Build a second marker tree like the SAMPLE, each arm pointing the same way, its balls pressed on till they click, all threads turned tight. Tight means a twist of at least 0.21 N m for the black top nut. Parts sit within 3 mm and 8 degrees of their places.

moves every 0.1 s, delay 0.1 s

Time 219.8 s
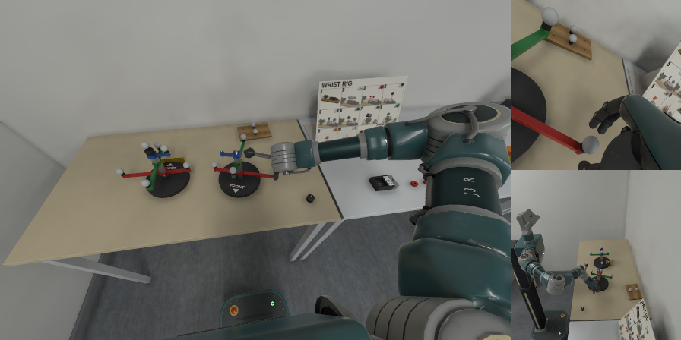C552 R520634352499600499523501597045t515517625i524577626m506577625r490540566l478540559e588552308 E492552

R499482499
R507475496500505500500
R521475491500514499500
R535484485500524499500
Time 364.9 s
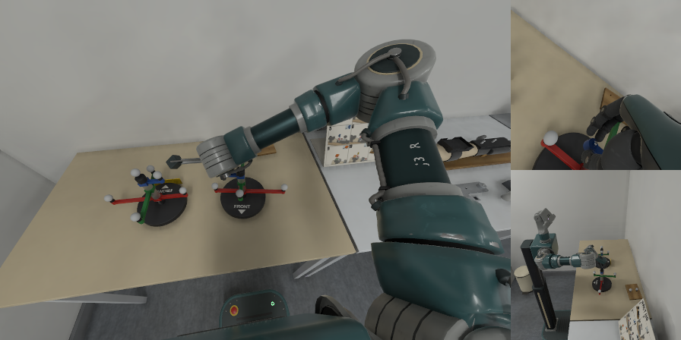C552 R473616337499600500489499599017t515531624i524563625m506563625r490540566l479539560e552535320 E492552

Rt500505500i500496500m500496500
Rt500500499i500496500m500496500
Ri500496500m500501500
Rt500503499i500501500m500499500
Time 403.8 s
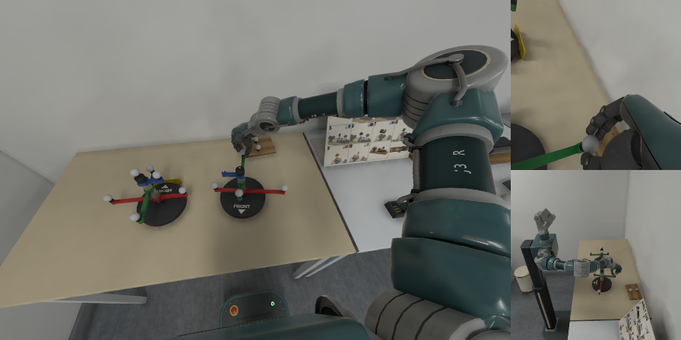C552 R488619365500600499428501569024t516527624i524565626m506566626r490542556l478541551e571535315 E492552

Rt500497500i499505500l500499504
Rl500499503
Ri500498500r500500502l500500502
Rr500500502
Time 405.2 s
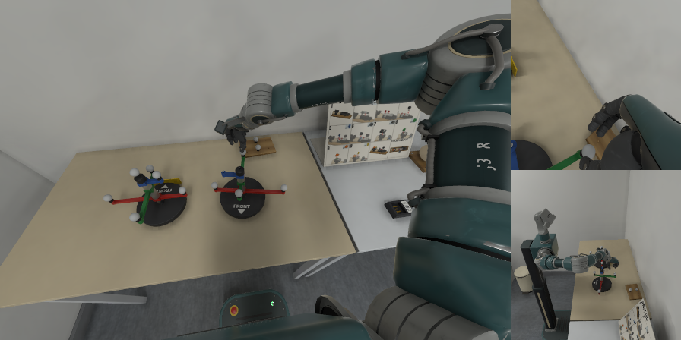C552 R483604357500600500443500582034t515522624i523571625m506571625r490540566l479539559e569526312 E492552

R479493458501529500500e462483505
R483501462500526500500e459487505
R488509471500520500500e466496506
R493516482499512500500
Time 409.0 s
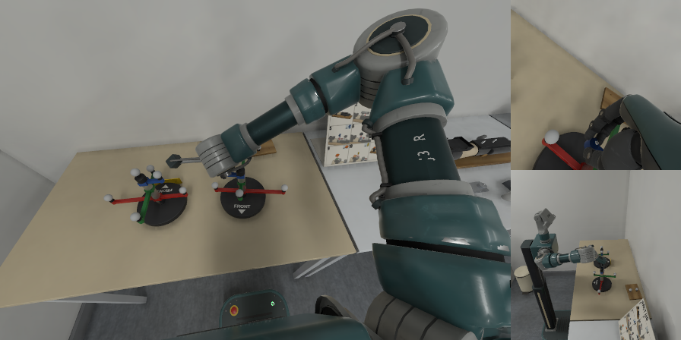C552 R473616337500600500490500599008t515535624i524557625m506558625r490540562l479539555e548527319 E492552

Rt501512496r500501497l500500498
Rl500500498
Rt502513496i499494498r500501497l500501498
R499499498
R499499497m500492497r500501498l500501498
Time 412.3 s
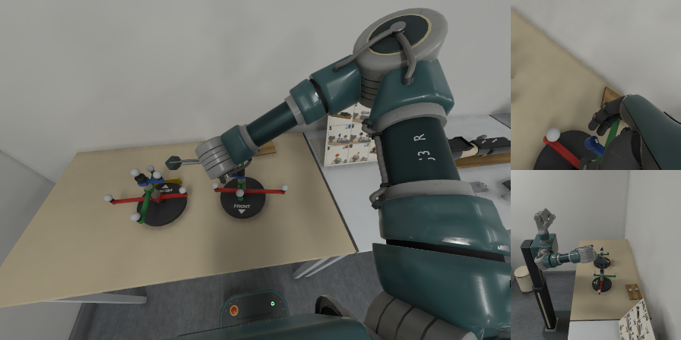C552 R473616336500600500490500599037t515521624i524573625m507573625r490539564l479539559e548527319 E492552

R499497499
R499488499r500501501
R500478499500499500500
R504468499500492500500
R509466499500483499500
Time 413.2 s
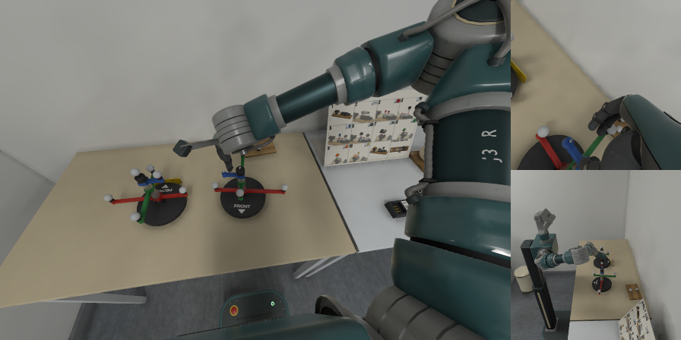C552 R479600336500600500459500591037t515521624i524573625m507573625r491540565l479539559e565518311 E492552

R516496499500469500500
R513503499500473500500
R509511499500481499500
R505516498500488499500
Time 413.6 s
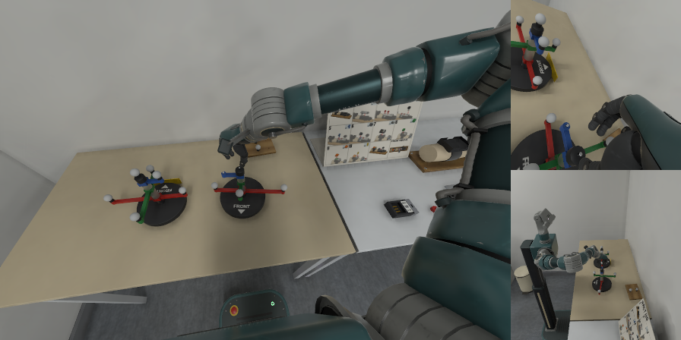C552 R485598336500600500424500565037t515521624i524573625m507573625r491540565l479539559e579520305 E492552

R501513498
hold
hold
hold
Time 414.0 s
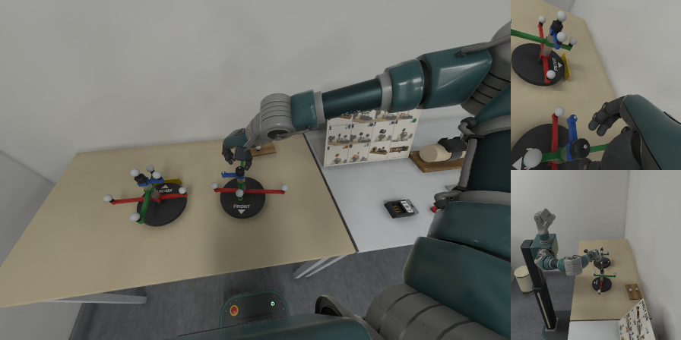C552 R487602336500600500417500556037t515521624i524573625m507573625r491540565l479539559e581523305 E492552

R499507500
R499514502
R499520502
R498519500e497510506
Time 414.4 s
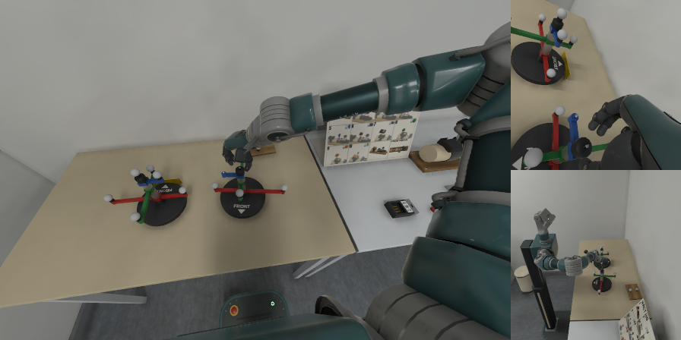C552 R487605337500600500418500557037t515521624i524573625m507573625r491540565l479539559e580524307 E492552

R499515498e498508504
R499510498e501505502
R499505499500500501500e501504501
hold
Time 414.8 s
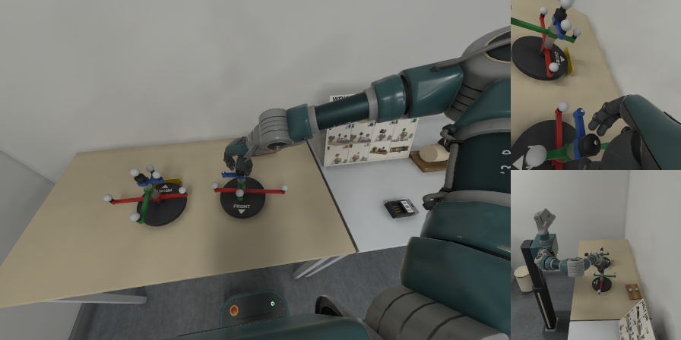C552 R487611337500600500418500557037t515521624i524573625m507573625r491540565l479539559e579527308 E492552

hold
hold
Rt500503500i500498500m500498500
R499500498501501500500t500505500i500495500m500496500
Rt500505500m500496500
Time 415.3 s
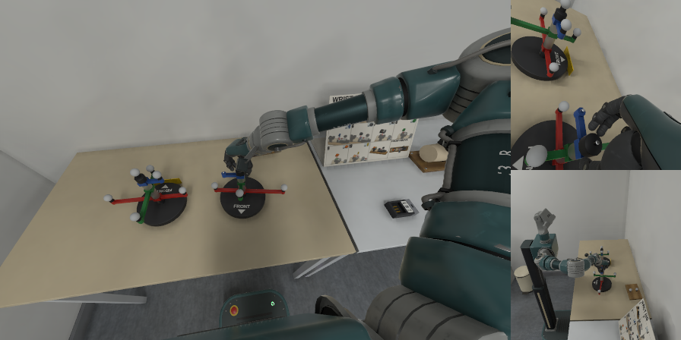C552 R486612337499600500418500557035t515522624i524572625m507572625r491540565l479539559e579528308 E492552

R499500498500501500500t500504500i500495500m500496500
R499499499500501500500t500501500i500495500m500496500
R499499499500502500500t500499500i500495500m500496500
R499499499500505500500i500495500m500496500
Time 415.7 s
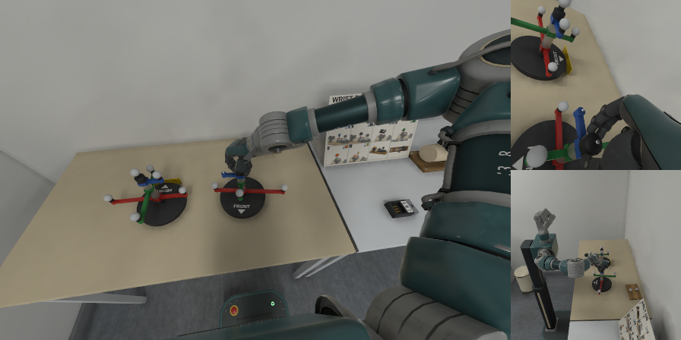C552 R486612337499600500419499558026t515525625i524566625m507567625r491540565l479539559e579528309 E492552

R499500499500509500500i500501500m500495500
R499500498500514500500t500501500i499499500m499500500
R500500498500518499500t501514497i499493498m499496498r500500499l500500499
R499499498500519500500t502524493i498487496m499491495r500500497l501500497
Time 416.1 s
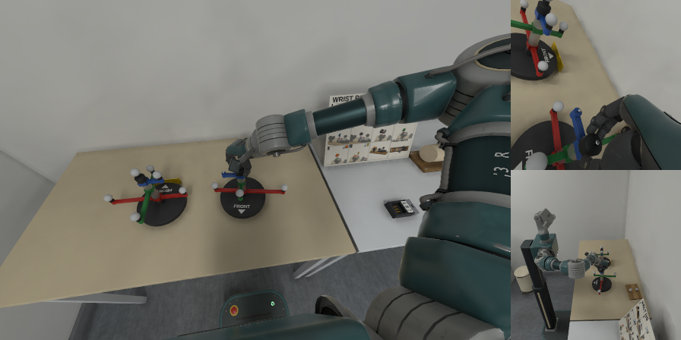C552 R487612337499600500428500569025t515524625i524565626m506565626r491540565l479539559e580530309 E492552

R499500499500520500500t502520494i498488496m500490496
R499499499501520500500t503522493i498488496m500489496r500500497l501501497
R500499499501520499500t504523493i498488496m500489496r500500497l500500497e486500507
R500499499500520500500t504523492
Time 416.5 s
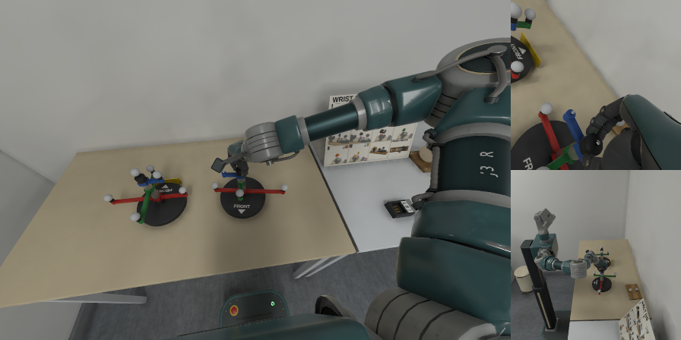C552 R487612337500600501450499586021t514527624i524563625m506564625r491540562l479539556e577532311 E492552

R500499499500521500500t504525491i497487496m499488495r499500497l500500498
R500499499500521500500t505528489i497485495m499486494l500501498
R500499499500520499500t505531488i497483494m499485493r500501497
R500499499500520499500r500501498l500501498e481496506
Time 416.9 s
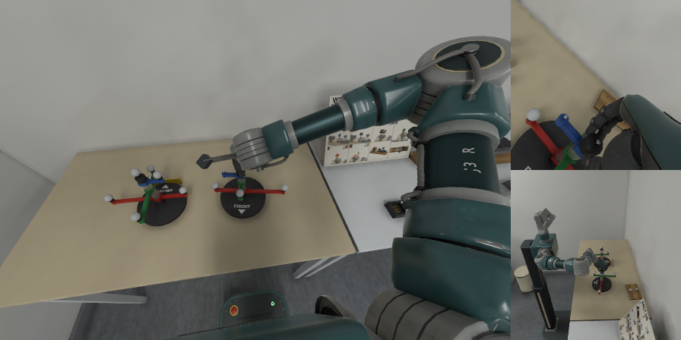C552 R487612337499600500476499597020t514528624i524563625m506564625r490540559l479540553e571532314 E492552

R500499499500520500500t506531488
R500498499500520500500r500501499l500501499
R500498499500521500500
R499499499500521499500
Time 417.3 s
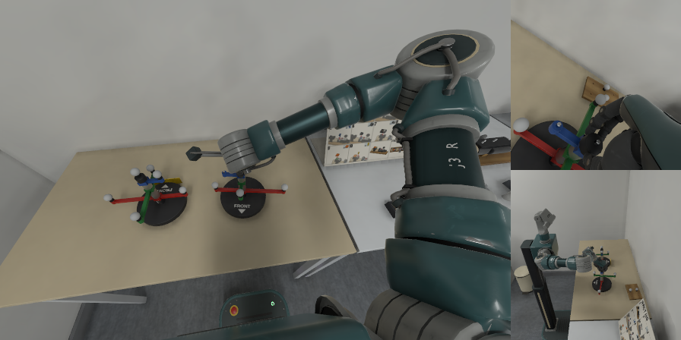C552 R487612337499600500503500600020t513528624i525562625m505563624r490541557l478541551e564531317 E492552

R499498499500520499500r499501499l500501499
R500498499500520500500
R500498499500519500500t509531488r500502499
R500498499500513500500
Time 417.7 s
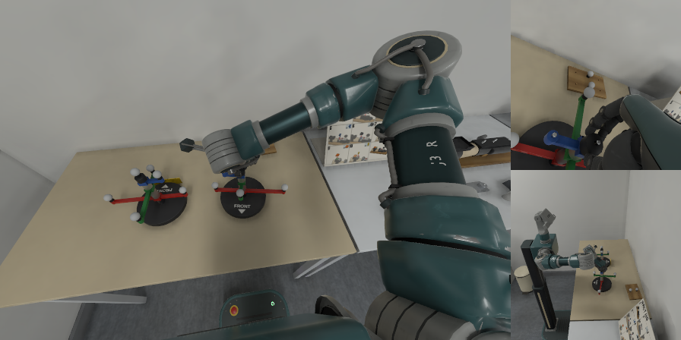C552 R487612337500600501531500595019t512528624i525562625m505563624r490542556l478542551e556532319 E492552

hold
Rt511531487i496484493
hold
hold
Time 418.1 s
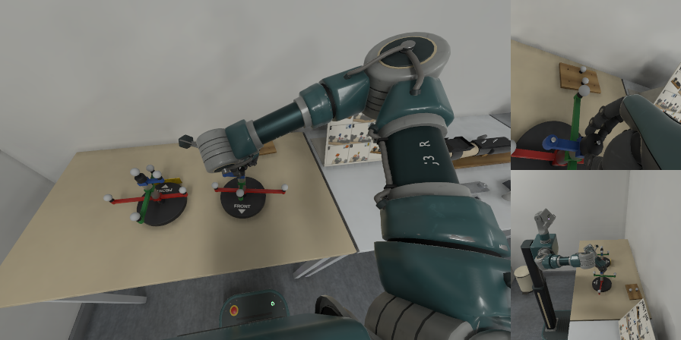C552 R487612337500600501538500593019t512528624i525562625m505563624r490543555l478542550e554533319 E492552

R500498499500502500500t506516495i497492497m500493497
R500498499500504500500t499500500i500499500m500499500
R500498499499506500500t500499500i500501500m500501500
R500498498499506500500t500499500i500502500m500502500
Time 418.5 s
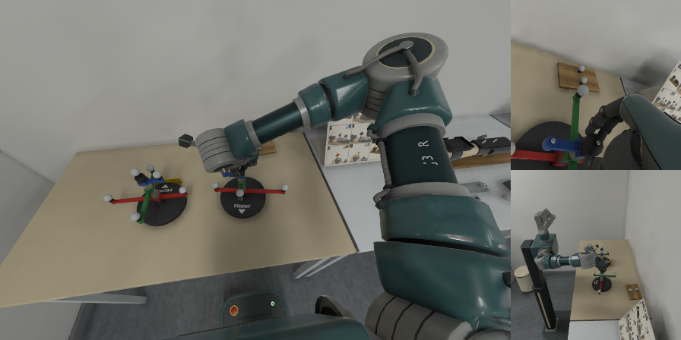C552 R487612337500600501541499591022t510526624i526563625m505564625r490543555l478542550e553533320 E492552

R500499498499506500500t501499500i500502500m500502500
R499500498500507500500t501499500i500502500m500503500
R498500499500507500500t502494500i500509500m500508500r500498504l500499503
R498500499500507500500t503494500i498509500m501506500
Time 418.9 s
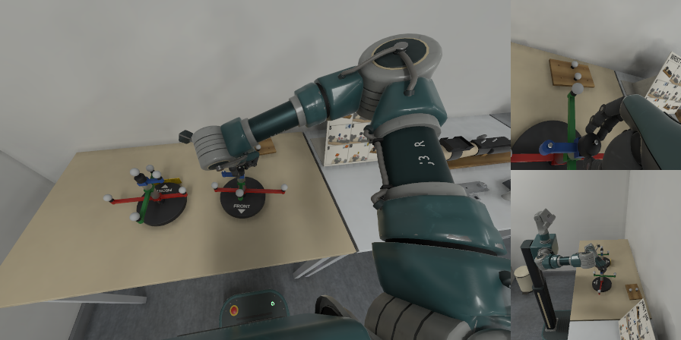C552 R487611337500600500549500587027t511524624i526566625m505567625r490543556l478542550e551533320 E492552

Rt503496500i498506500m501504500r500498507l501498506
R499500498500502500500t502500500r500500504l501499503
Rm501501500r500500504l501498503
Rl501499503
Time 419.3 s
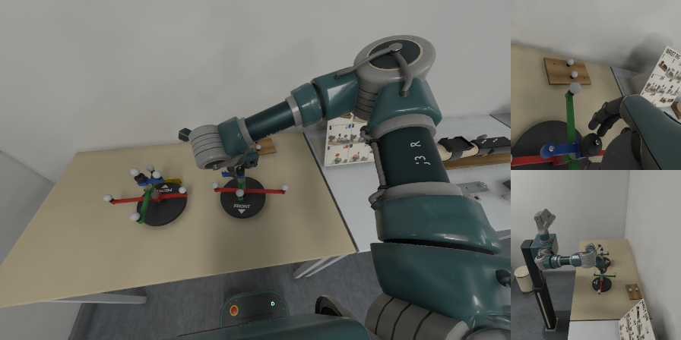C552 R487611337499600500554501584038t514520624i524574625m506572625r490541562l479540556e550534320 E492552

Rr499500502
Rr500500502l500500502
hold
R499499499r500499501
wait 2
R499500499t500504500i500495500m500496500
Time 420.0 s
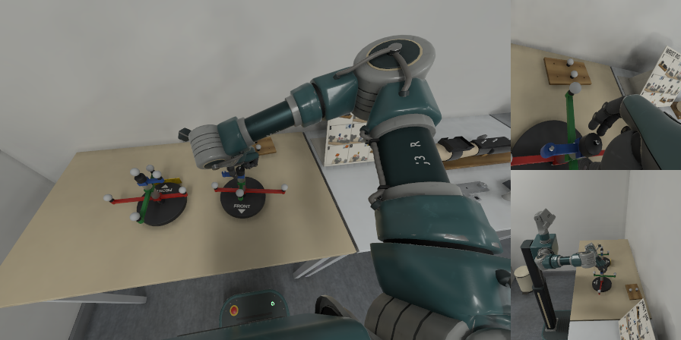C552 R487611337500600500554501584038t515520624i524574625m507573625r490540566l479539559e550534320 E492552

R499500499500499499500
Rt500504500i500495500m500496500
R499499499500499500500t500503500i500495500m500496500
R499499499500499500500t500503500i500495500m500496500
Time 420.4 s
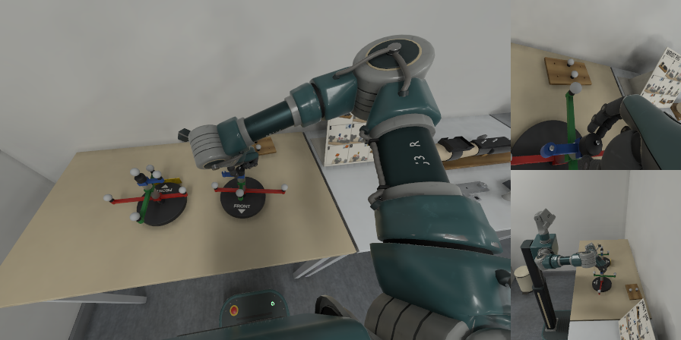C552 R487611337500600499553500585029t515524624i524568625m507569625r490540566l479539559e550534320 E492552

R499499499500498500500t500503500i500495500m500496500
R499500499500496500500t500499500m500496500
R499500499500492500500t501504499i499497499m500499499
R499500498500488500500t502517496i498492498m499494498r500500498l500501498
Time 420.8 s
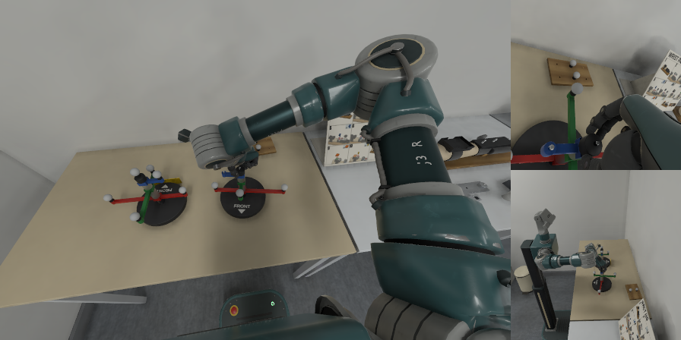C552 R487611337500600499549501587025t515524624i524564626m507565625r490540566l479539559e550534320 E492552

R499499498500485500500t503528491i498487496m499490496r500500497l501500497
R499499499500483500500t502530489i498484494m499488495r500500497l501501497
R499499499500482500500t501530489i498482494m500487495r500500497l501501498
R499499499500482500500r500500497l500500498
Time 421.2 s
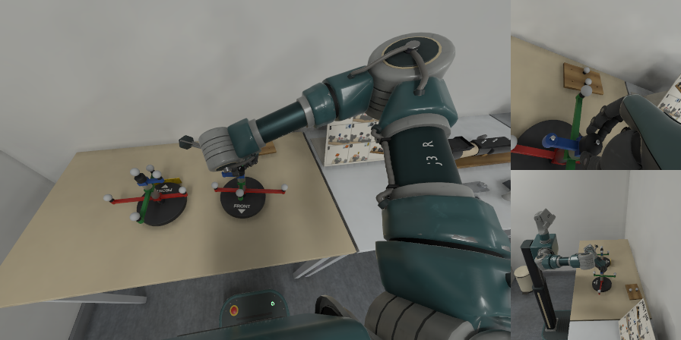C552 R487612337500600499530501595021t518528624i524564625m505563624r490540563l479540556e555533319 E492552

R499499499500482500500t498530488r500500497l500500498
R498499499500482500500r500500497l500500498
R498499499500482500500e517496495
R498499499500482500500t496530488r500501497l500501498
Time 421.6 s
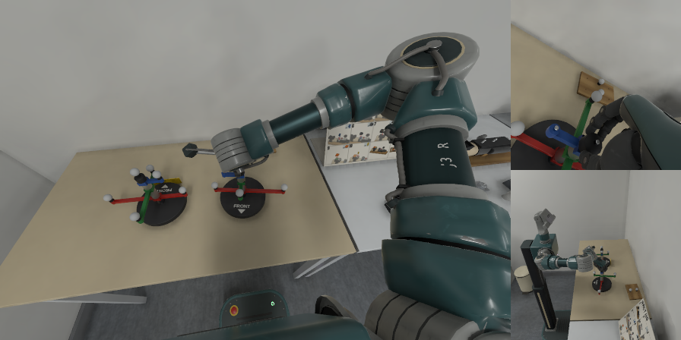C552 R487612337501600500506500600020t518528624i525563625m505563624r490540559l479540554e561532318 E492552

R499499499500483500500
R499499499500483500500
R499499499500483500500i497484494r500501499l500501499
R499499499499478500500
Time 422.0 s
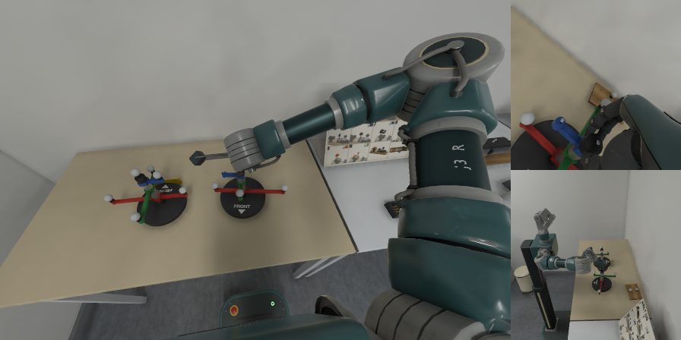C552 R487612337501600500482500598020t516528624i525563625m506563625r490541557l478541552e566532316 E492552

R499499499499473500500
R499499499499470500500i496485495r499501499
R499499499500469500500
R499499499500469500500e517493489
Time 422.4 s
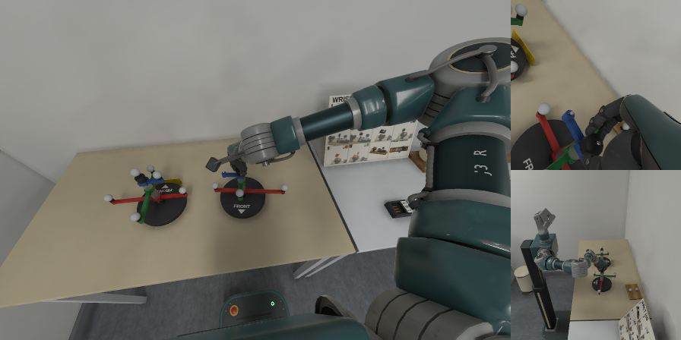C552 R486612337501600500448501585020t514528624i525563625m506564625r490542556l478542551e574532313 E492552

R499499499500470500500
R499499499499475500500
R499499500499481500500
R499499500500489500500
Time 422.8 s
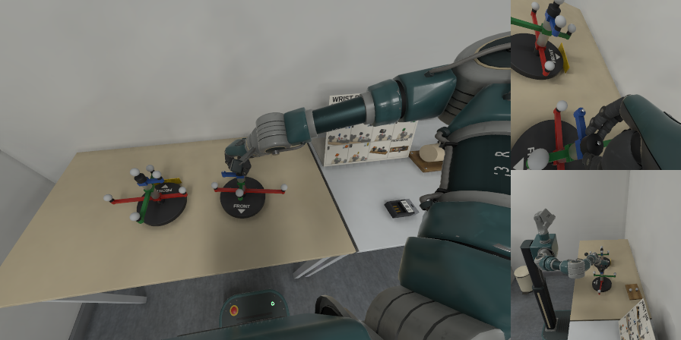C552 R486612336500600500420500559020t513528624i525563625m506564625r490542556l478542551e579529309 E492552

Rt503529489r500501500
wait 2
Rt501516496i498492498m500493498
Rt499500500i500499500m500499500r500499500
Rt500499500i500501500m500501500
Rt500499500i500502500m500502500
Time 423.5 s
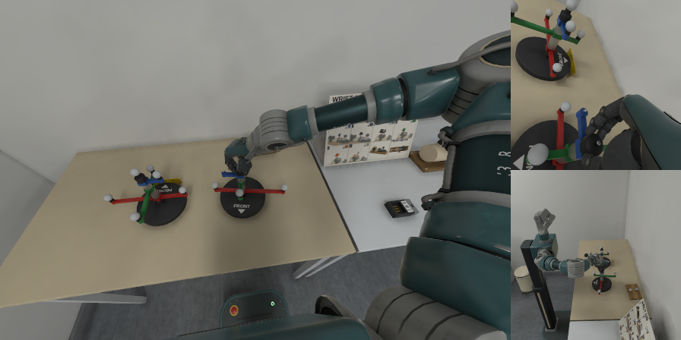C552 R486612337500600501416500554022t514526624i525563626m506564625r490543556l478542551e580529309 E492552

Rt500500499i500502500m500503500
Rt499499500i500503500m500503500
Rt500493500i500509500m500508500r500499502l501498502
Rt500492500i499509500r500498506l501498503
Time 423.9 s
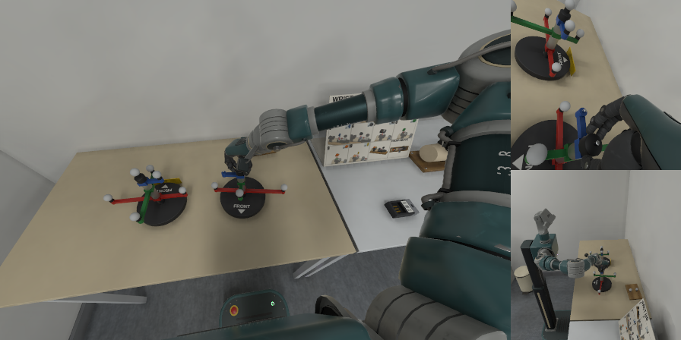C552 R486611337500600500416500554027t514524624i525566626m506567625r490542556l478542551e579528309 E492552

Rt501496500l500498505
Rl500499504
Ri500500499r500500502
Rt501501500r500500502l501500502
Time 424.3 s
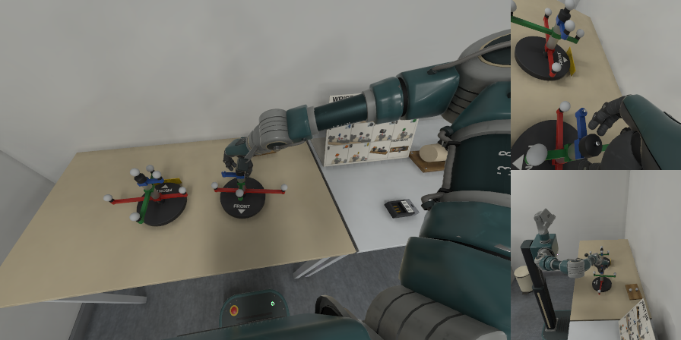C552 R486611337500600500416500554041t514518624i524575626m506574625r490540562l478539556e579528309 E492552

Rr500500502
Rr500500502l501500502
Rr500500502l500500502
R499499498
R499493498
R499483499
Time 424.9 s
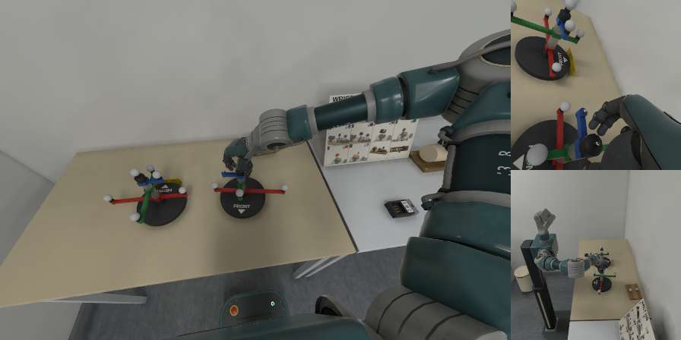C552 R486611337500600500416500554040t515519624i524574625m506574625r490540566l478539560e579528309 E492552

R499475506500501500500
R498471518500504500500
R498476535499507500500e491490501
R498488550499510500500e486497507
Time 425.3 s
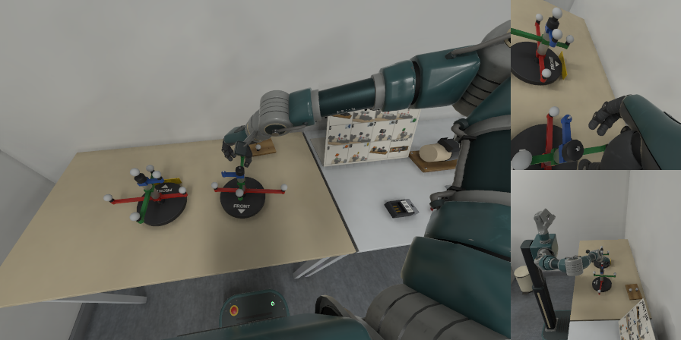C552 R486602342500600500418500557040t515519624i524574625m506574625r490540566l478539560e580524307 E492552

R499502554500511500500
R501514548500510500500
R501520533501507500500
R501521518501504500500
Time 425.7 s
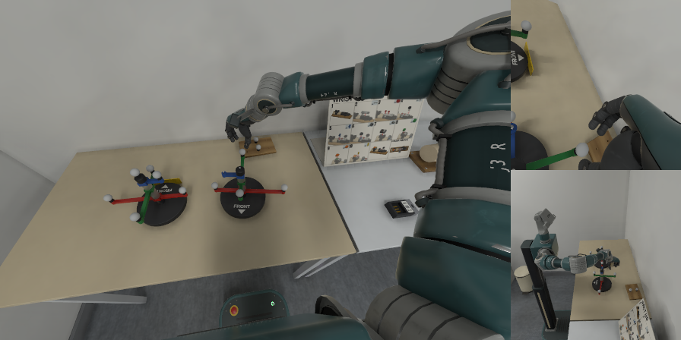C552 R487603362500600498426501568040t515519624i524574625m506574625r490540566l478539560e574525310 E492552

R500516506501502500500
R500508500
hold
hold
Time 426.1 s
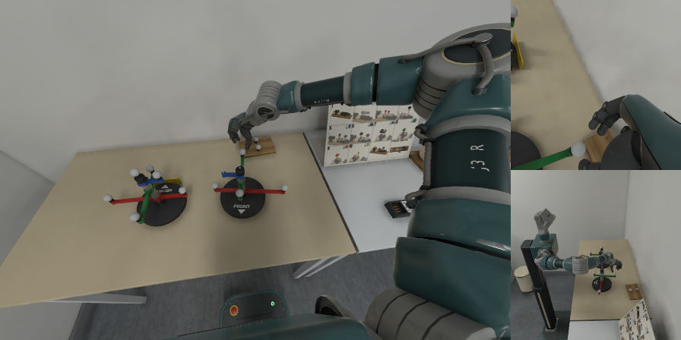C552 R487609365500600499428501569040t515519624i524574625m506574625r490540566l478539560e571529313 E492552

R499500499
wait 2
R499507499
R498515499501500500500
R498521499e494508505
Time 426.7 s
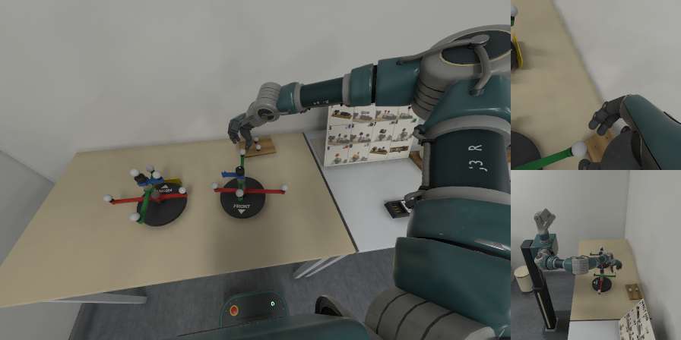C552 R487611365500600499428501570040t515519624i524574625m506574625r490540566l478539560e571529313 E492552

R498520499
R499516499
R499511498
R499505498
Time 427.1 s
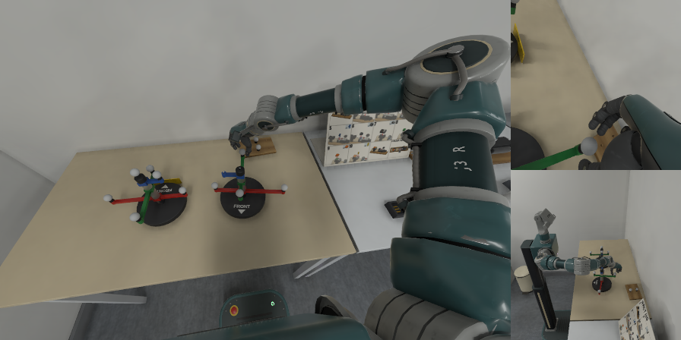C552 R487618365500600500428500570040t515519624i524574625m506574625r490540566l478539560e570532315 E492552

R499502498
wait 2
Rt500503500i500498500m500497500
Rt500505500i500496500m500495500
Rt500505500m500495500
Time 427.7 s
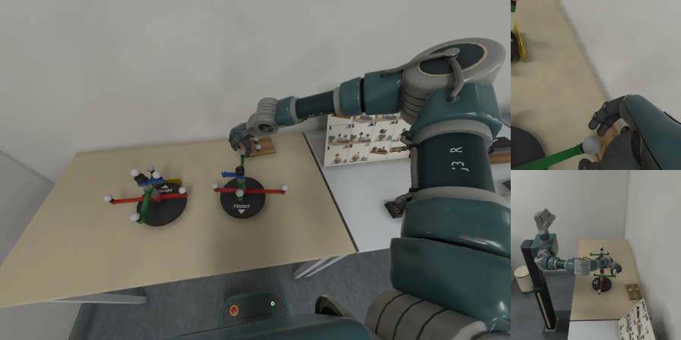C552 R487619365500600500428500570038t515520624i524573625m506573625r490540566l478539560e569533315 E492552

Rt500505500i500496500m500495500
Rt500504500i500496500m500495500
Rt500504500m500495500
Rt500504500i500496500m500495500
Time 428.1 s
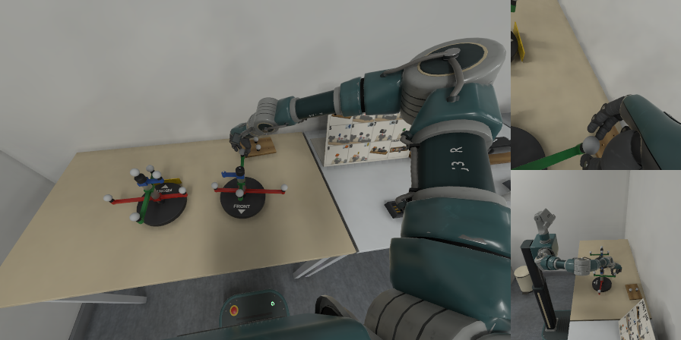C552 R487619365500600500428500570026t515526624i524568625m506566625r490540566l478539560e569533315 E492552

Rt500505500i500496501m500495500
Rt499500500m500495500
Ri500495500m500500499
Ri500493499
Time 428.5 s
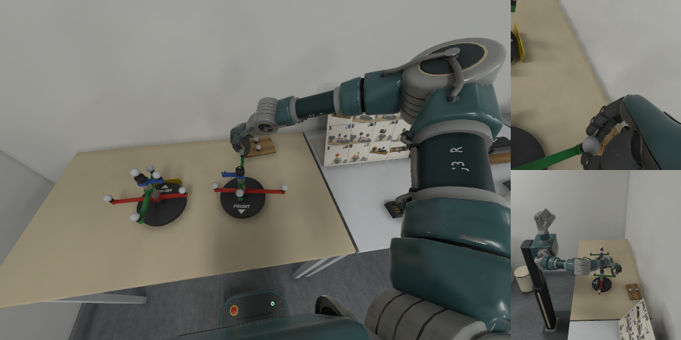C552 R487619365500600500428500570021t515527625i524564626m506562626r490540566l478539560e569533315 E492552

Ri500493499
Rt500506499i499498500m500497500
Rt501512497i499497499m500495499r500500498l501500498
Rt502517496i498495498m500493498r500500497
Rt502514497l501500497
